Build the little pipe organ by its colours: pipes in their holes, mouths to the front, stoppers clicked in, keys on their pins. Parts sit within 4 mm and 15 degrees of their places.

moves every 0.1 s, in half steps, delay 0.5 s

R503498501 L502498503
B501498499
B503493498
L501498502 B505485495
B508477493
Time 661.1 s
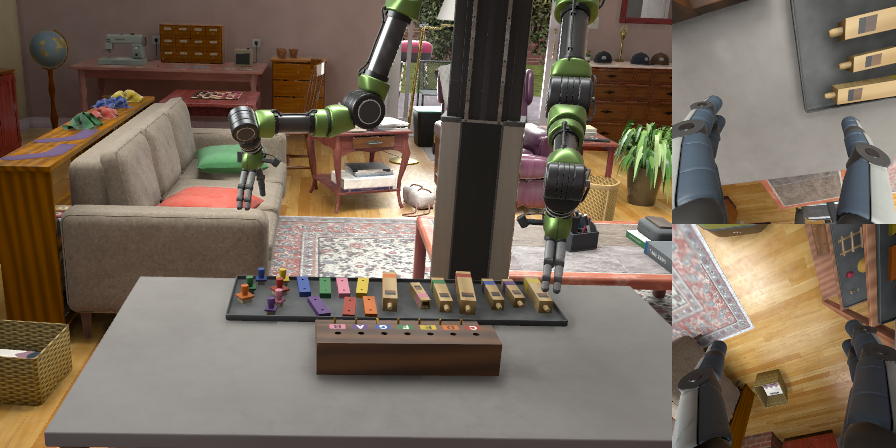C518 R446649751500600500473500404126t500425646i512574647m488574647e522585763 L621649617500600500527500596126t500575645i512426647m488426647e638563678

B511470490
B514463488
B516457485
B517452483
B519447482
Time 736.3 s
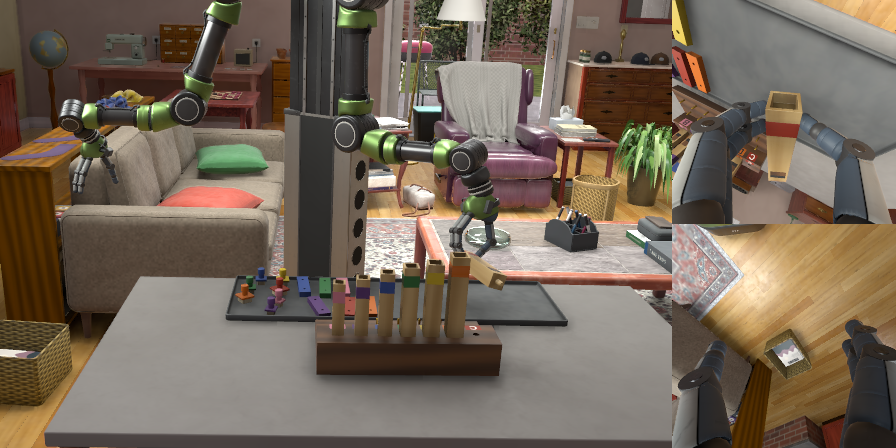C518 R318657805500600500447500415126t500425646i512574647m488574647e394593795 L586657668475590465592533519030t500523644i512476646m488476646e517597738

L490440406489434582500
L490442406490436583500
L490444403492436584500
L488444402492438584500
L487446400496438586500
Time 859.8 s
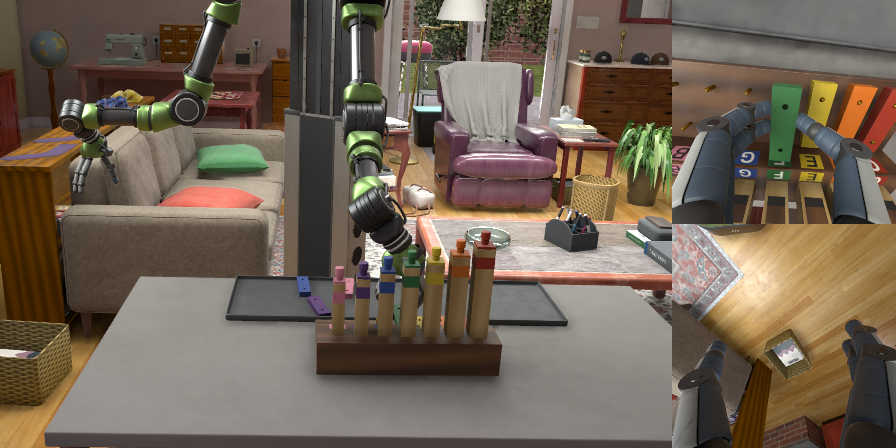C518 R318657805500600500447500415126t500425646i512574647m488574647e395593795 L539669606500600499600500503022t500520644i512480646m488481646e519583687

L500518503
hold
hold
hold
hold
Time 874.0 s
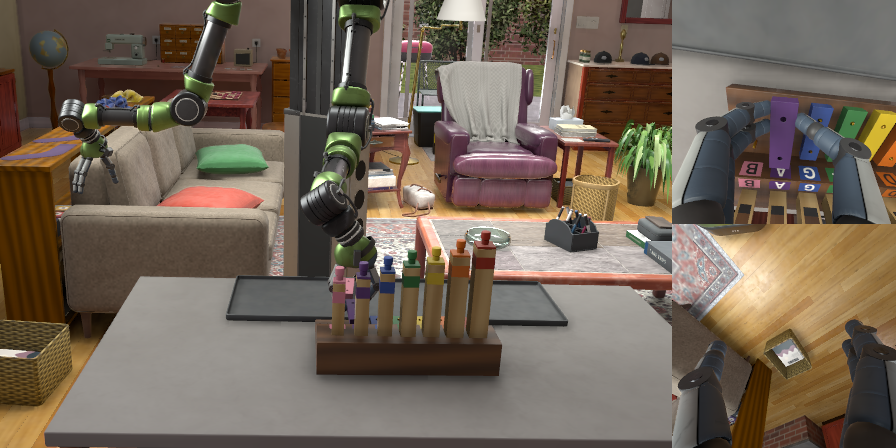C518 R318657805500600500447500415126t500425646i512574647m488574647e395593795 L514667612500600500600500505022t500519644i512480646m488480646e510586693

hold
L503506503500502503500
L503512503499502504500
L503516503498502506500
L503516503499502504500
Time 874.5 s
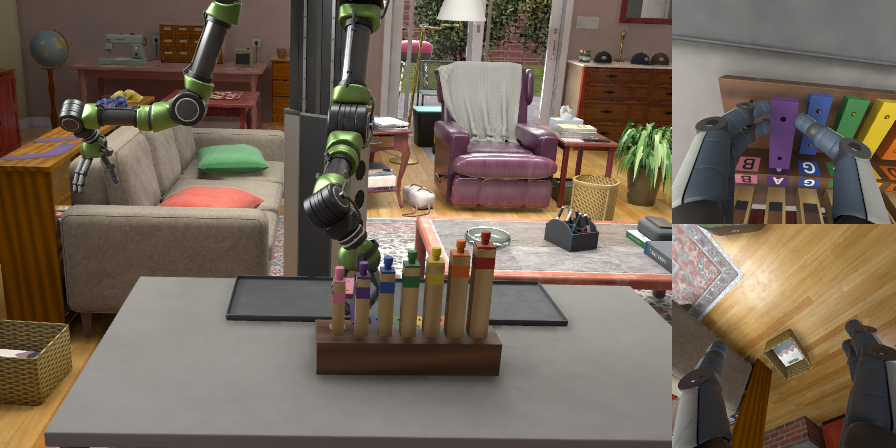C518 R318657805500600500447500415126t500425646i512574647m488574647e395593795 L515668609500600499600500503022t500519644i512480646m488480646e510584690

L503518503
L502520501
L502522501
L502524501
hold
hold
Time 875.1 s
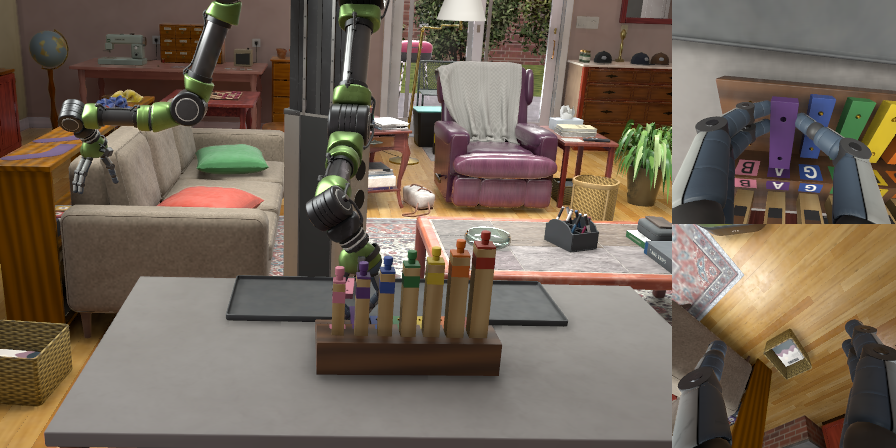C518 R318657805500600500447500415126t500425646i512574647m488574647e395593795 L516670609497600499600503502022t500519644i512480646m488480646e511584690

L502502501
hold
hold
L502500501t500488496i500511496m500512496
L499502502t500496499i500504499m500504499
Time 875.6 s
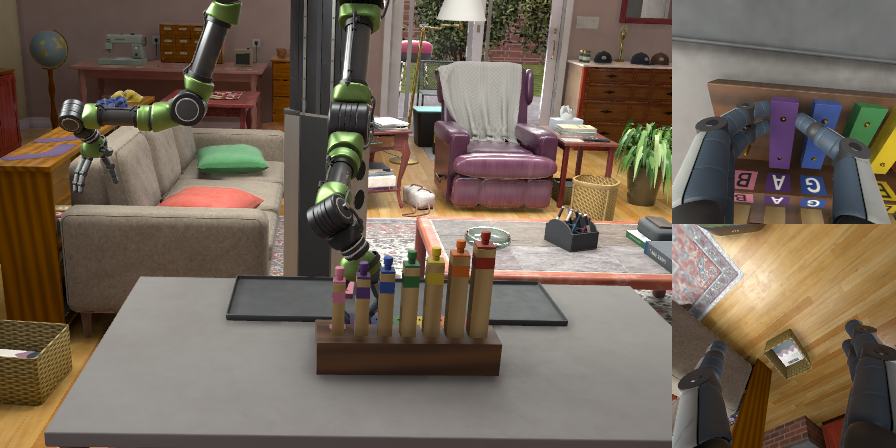C518 R318657805500600500447500415126t500425646i512574647m488574647e395593795 L516674609497600499600503502022t500519644i512480646m488480646e511583687

L499498502t500501500i500499500m500499500
L499494502t500502500i500498500m500498500
L500486503i500498500m500498500
L499474507
L500460528
L498450558500502500500
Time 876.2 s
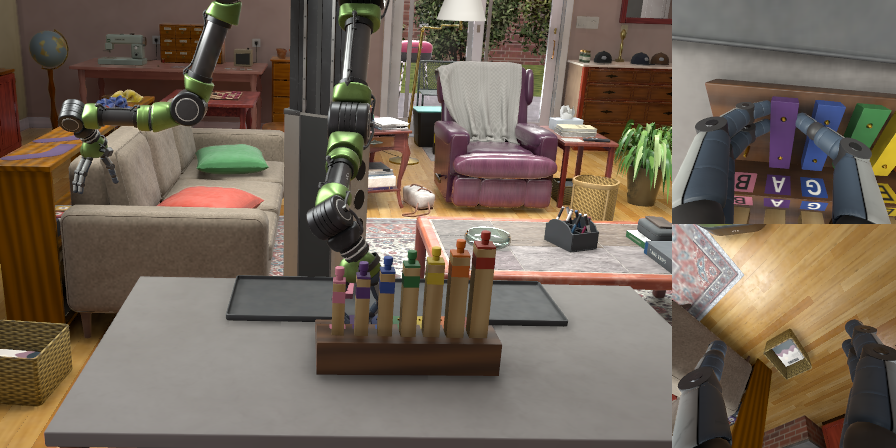C518 R318657805500600500447500415126t500425646i512574647m488574647e395593795 L516675609497600499600503502023t500520644i512480646m488480646e511582687

L498454605501504498500t500501500m500498500
L497464644500506497500t500502501i500499501
L498478671500508497500t500503501
L498490683500508497500
L497500688501508498500i500499500
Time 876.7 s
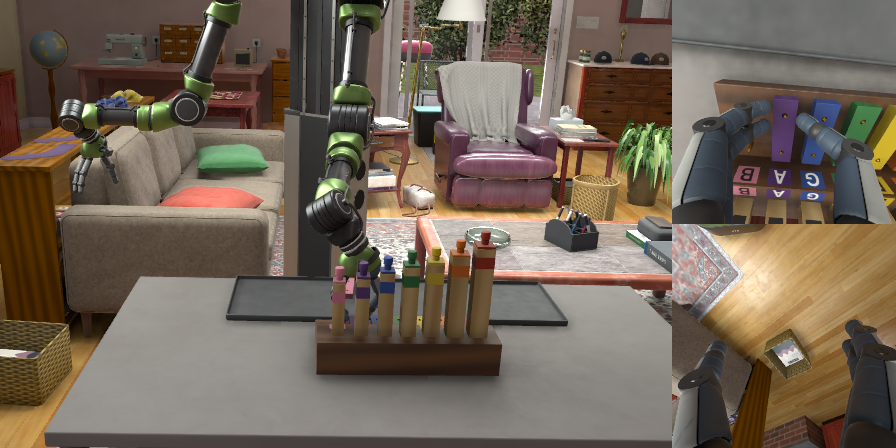C518 R318657805500600500447500415126t500425646i512574647m488574647e395593795 L515671610497600499600503502028t500522644i512477646m488478646e511584690

L497508688503508497500
L498518683503508497500
L500528675501508498500
L500532646501506498500
L500532609
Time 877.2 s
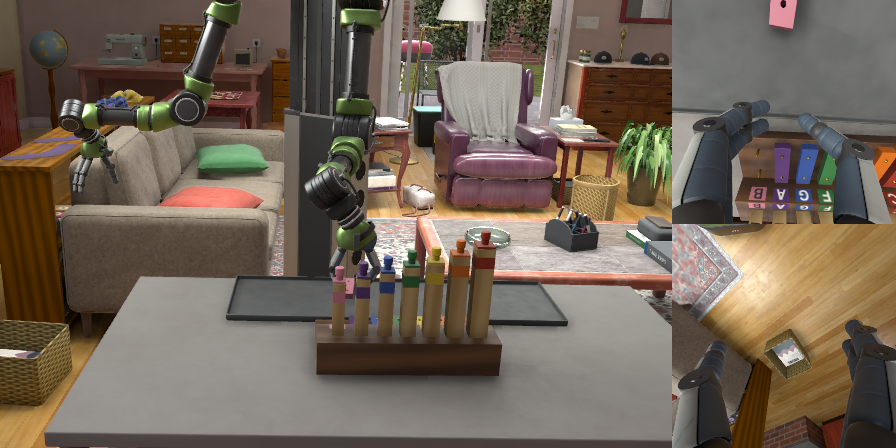C518 R318657805500600500447500415126t500425646i512574647m488574647e395593795 L514665634498600498600502498032t500525645i512476647m488476647e514595719

L502524567
L501516533502502501500
hold
hold
hold
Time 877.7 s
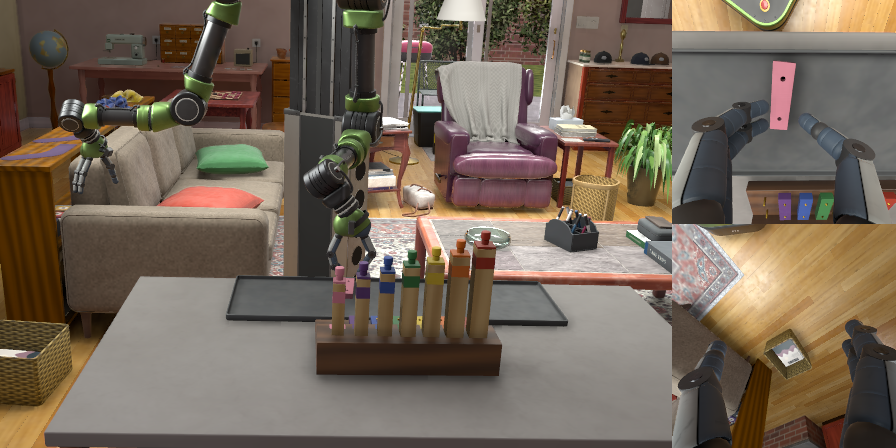C518 R318657805500600500447500415126t500425646i512574647m488574647e394593795 L514669670500600499600499493032t500525645i512475647m488476647e522596750

hold
L502518501t500503500i500498500m500498500
L502534501500498500500
L500544500t500502500
L502542501
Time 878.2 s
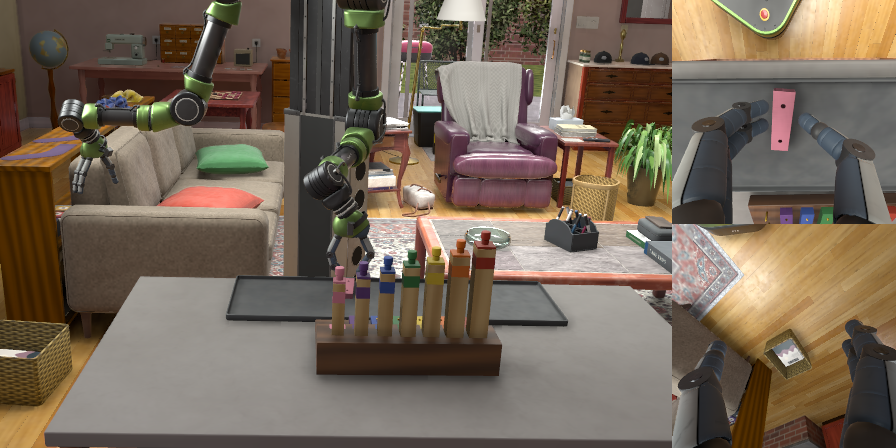C518 R318657805500600500447500415126t500425646i512574647m488574647e394593795 L513672676500600500600500492032t500525645i512475647m488476647e524595756

L502530501
hold
hold
hold
L503500500
hold
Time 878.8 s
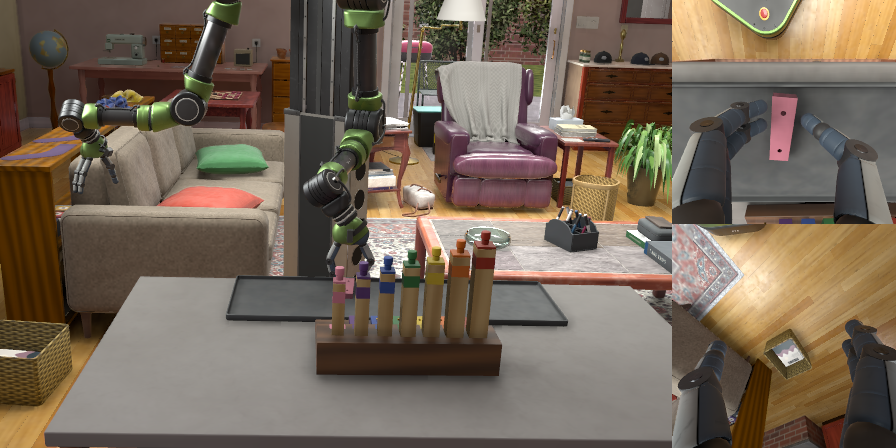C518 R318657805500600500447500415126t500425646i512574647m488574647e394593795 L513678676500600500600500492037t500528645i512474647m488474647e524596755

Lt500496500i500505500m500504500
Lt500495500m500505500
L502502501i500505500m500505500
Lt500495500i500505500m500505500
Lt500498499i500503499m500502499
Lt500492497i500507498m500506498
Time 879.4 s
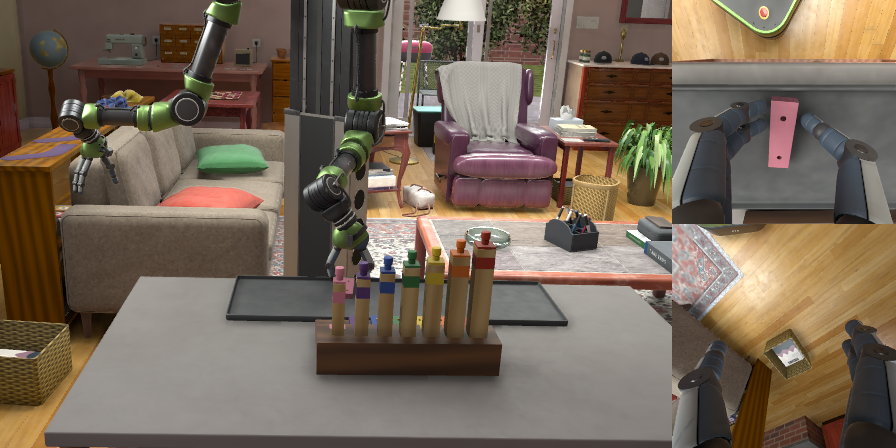C518 R318657805500600500447500415126t500425646i512574647m488574647e394593795 L513680676500600500600500492037t500528645i512473647m488474647e524596754

L503498500t500485494i500512496m500511496
L503486500t500482493i500514495m500514495
L501472496
L498448477i500515495m500515495
L494430451500498500500
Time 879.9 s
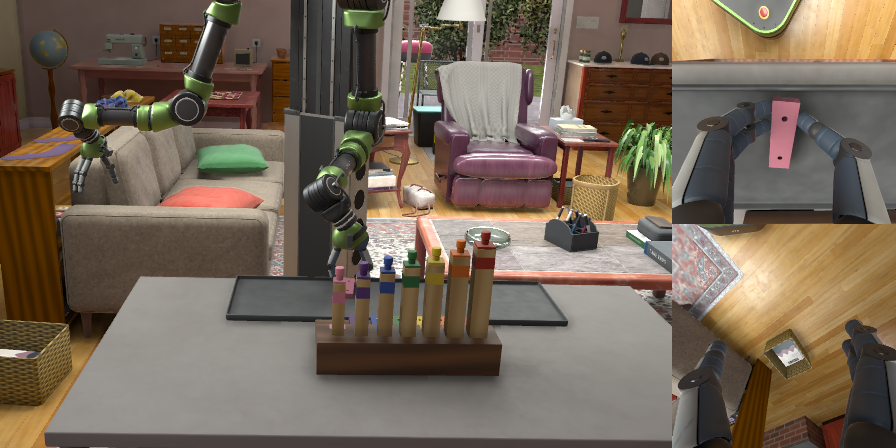C518 R318657805500600500447500415126t500425646i512574647m488574647e394593795 L513680676500600500600500492026t500522645i512480647m488479646e524596754

L487430406500496500500
L483440368500492500500
L478456336500492500500
L475470320500492500500
L475480315498492499500
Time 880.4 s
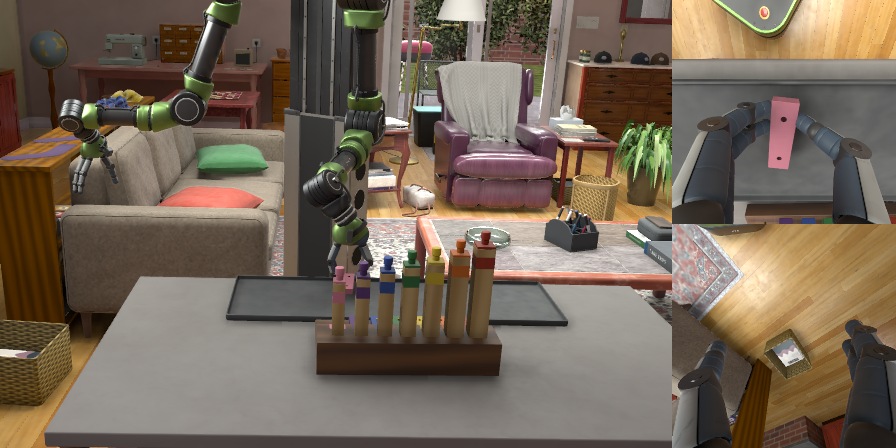C518 R318657805500600500447500415126t500425646i512574647m488574647e394593795 L513675675500600500600500492022t500520644i512480646m488480646e524596754

L475488315498492499500
L478496317497490500500
L479502323
L484510351499492502500
L490512387
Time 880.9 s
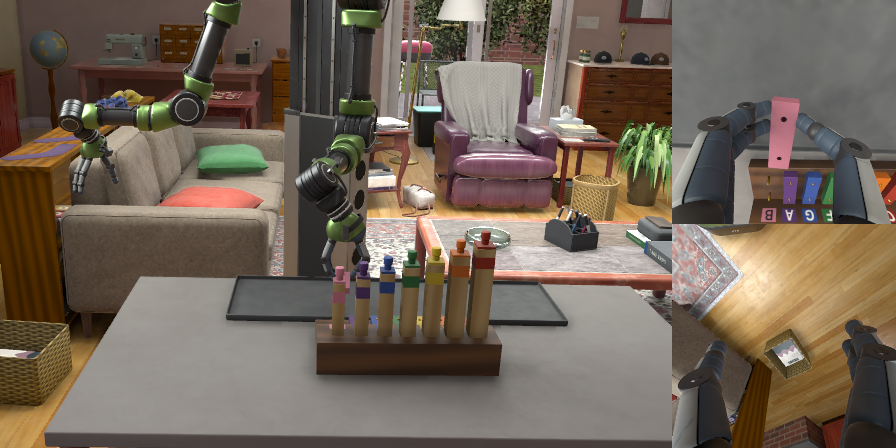C518 R318657805500600500447500415126t500425646i512574647m488574647e394593795 L509666648500600500600500497022t500520644i512481646m488480646e516597734

L496510434
hold
hold
hold
hold
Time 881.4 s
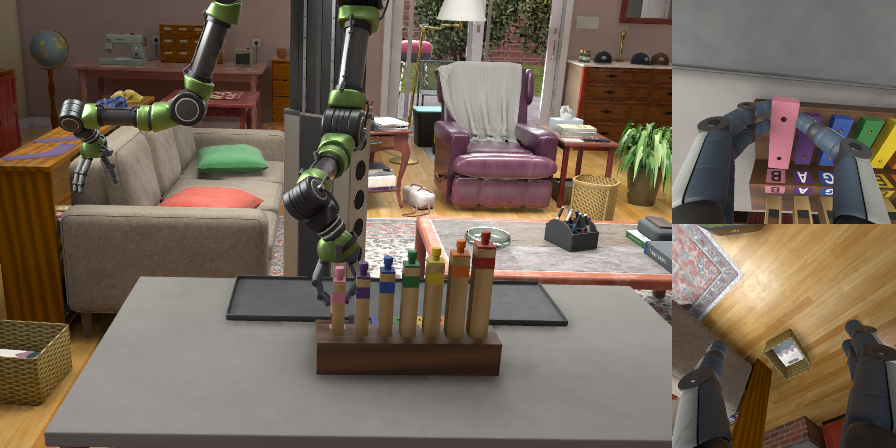C518 R318657805500600500447500415126t500425646i512574647m488574647e395593795 L505666615500600500600500502022t500520644i512481646m488480646e508588698

hold
L500506500499498502500
L502512501499498504500
L502516501
L502516501499498504500
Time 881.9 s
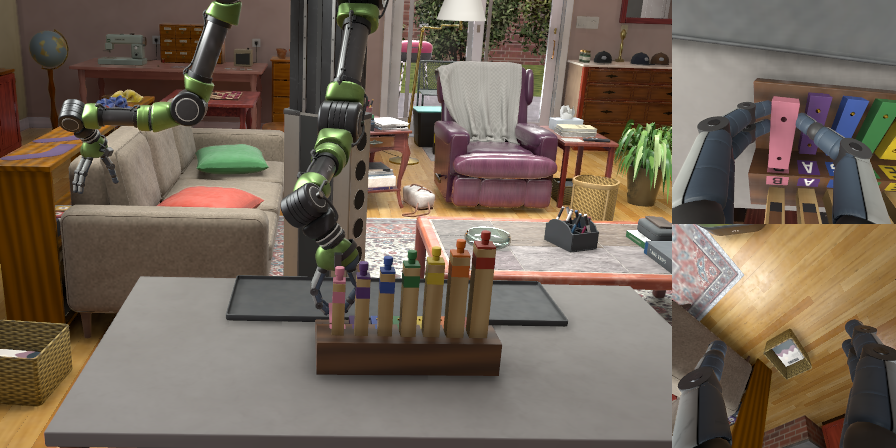C518 R318657805500600500447500415126t500425646i512574647m488574647e395593795 L504667609500600499600500503022t500520644i512481646m488480646e506582687

L502518501
L502520501
L502524501
L502524501
hold
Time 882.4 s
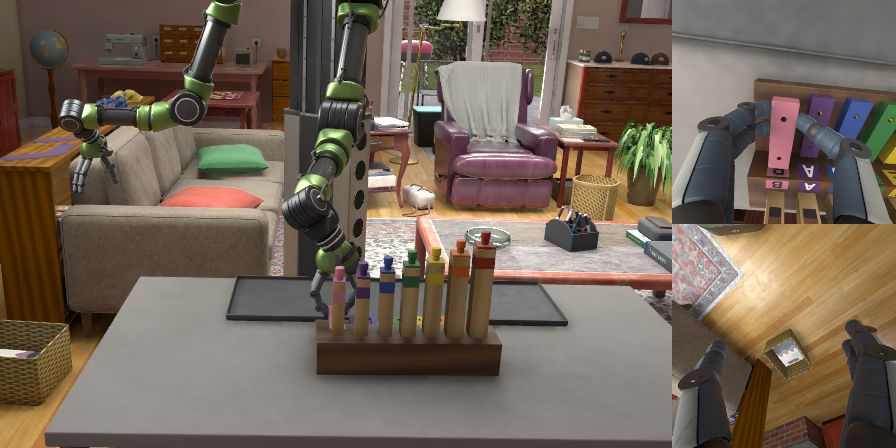C518 R318657805500600500447500415126t500425646i512574647m488574647e395593795 L504669608499600499600501504022t500520644i512481646m488480646e506582687

hold
L502502501
hold
hold
hold
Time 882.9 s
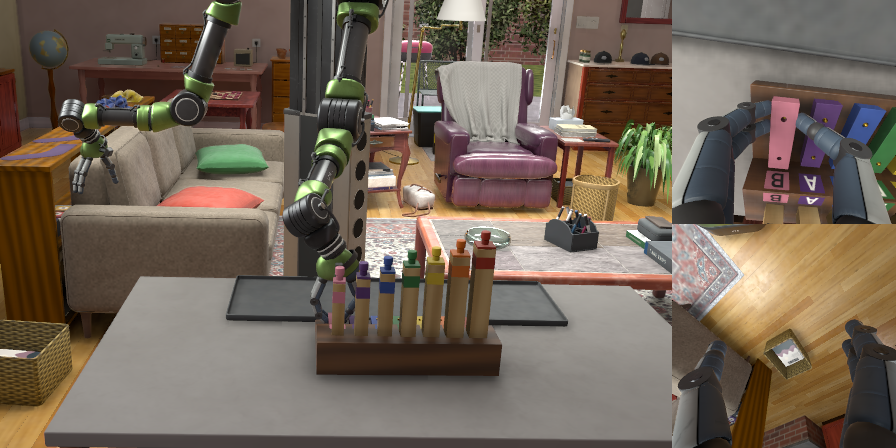C518 R318657805500600500447500415126t500425646i512574647m488574647e395593795 L504673608498600499600502505022t500520644i512481646m488480646e505580684

L502500501t500488496i500511496m500511496
Lt500496499i500504499m500504499
L499498502t500501500i500499500m500499500
L499494502t500502500i500498500m500498500
L499486502t500502500i500498500m500498500
L501474506
L505450519
L509426539
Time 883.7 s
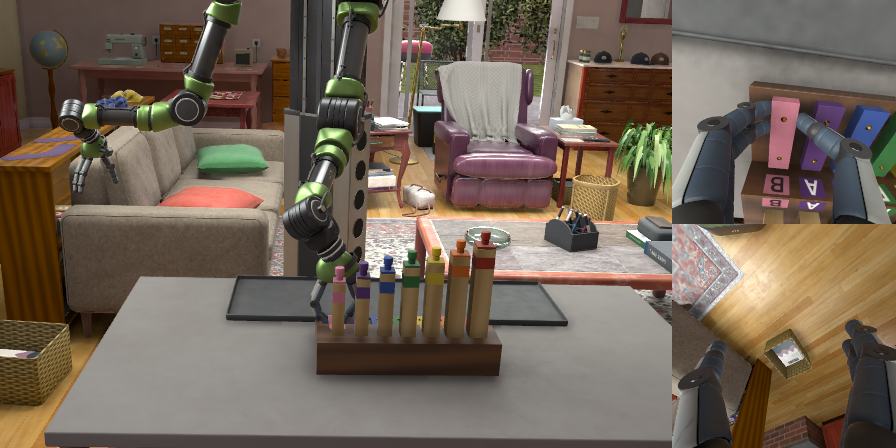C518 R318657805500600500447500415126t500425646i512574647m488574647e395593795 L504675608498600499600502505023t500521644i512480646m488480646e505579683

L518404572i500498500m500499500
L526390600t500501501m500498500
L532384621t500502501i500498500
L534386628
L530402611
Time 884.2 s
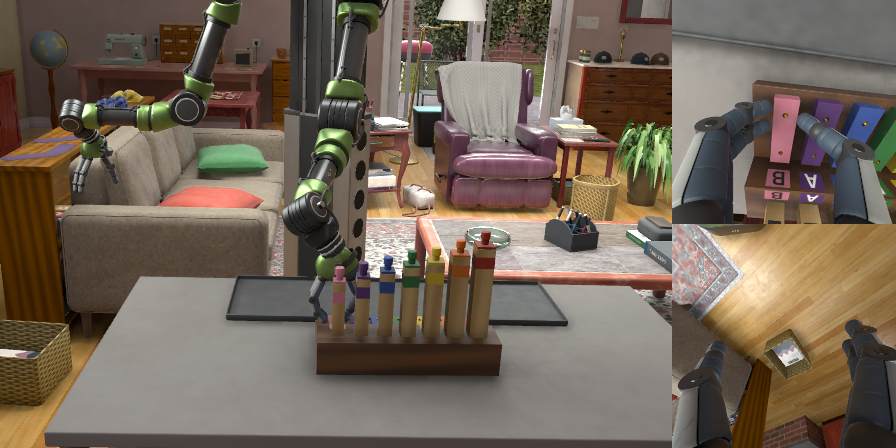C518 R318657805500600500447500415126t500425646i512574647m488574647e395593795 L504672608498600499600502505028t500523644i512478646m488478646e506581686

L522424586
L513454553
L508476528
hold
hold
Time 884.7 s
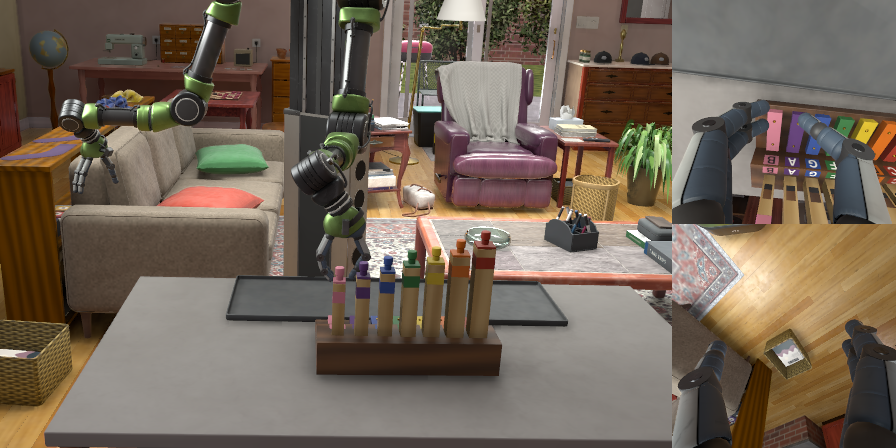C518 R318657805500600500447500415126t500425646i512574647m488574647e395593795 L508652625498600498600502504032t500525645i512476647m488476646e511593710

hold
hold
hold
hold
L502500501
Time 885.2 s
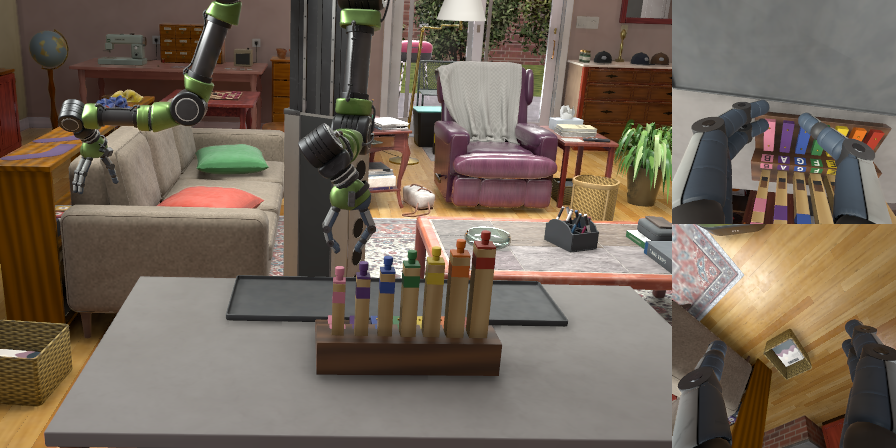C518 R318657805500600500447500415126t500425646i512574647m488574647e394593795 L510642636498600498600502504032t500525645i512476647m488476646e513596720

hold
hold
hold
hold
hold
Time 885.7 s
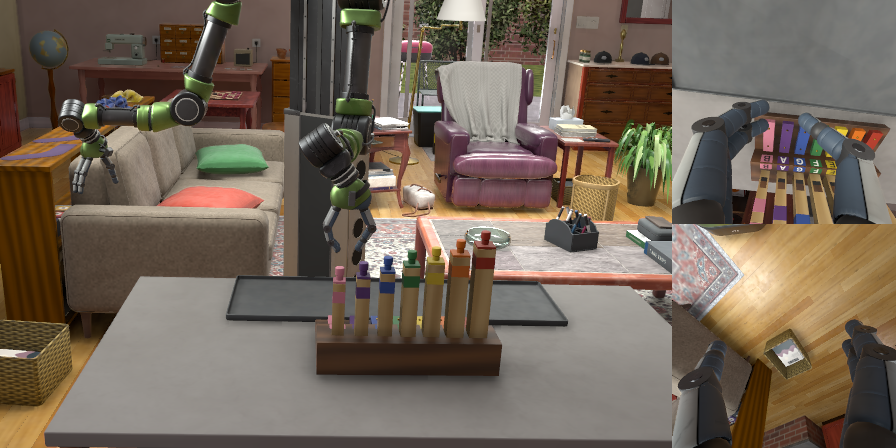C518 R318657805500600500447500415126t500425646i512574647m488574647e394593795 L510642637498600499600502505032t500525645i512476647m488476646e514596720

hold
hold
hold
hold
hold
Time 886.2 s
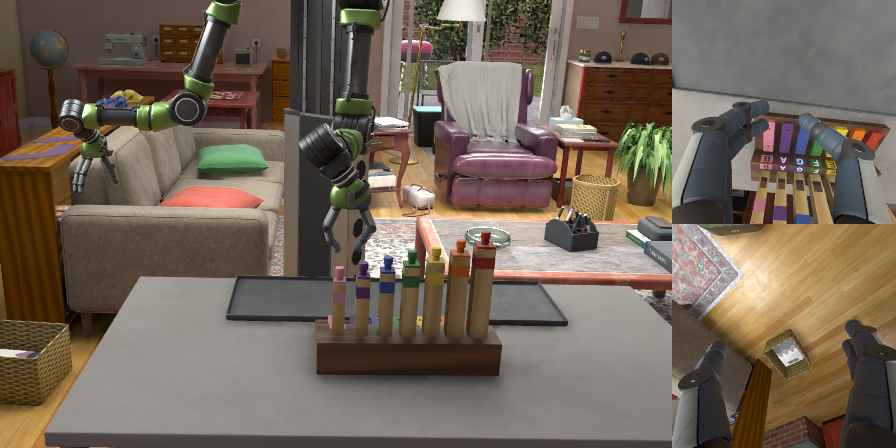C518 R318657805500600500447500415126t500425646i512574647m488574647e394593795 L510642636498600499600502505032t500525645i512476647m488476646e513596720

done
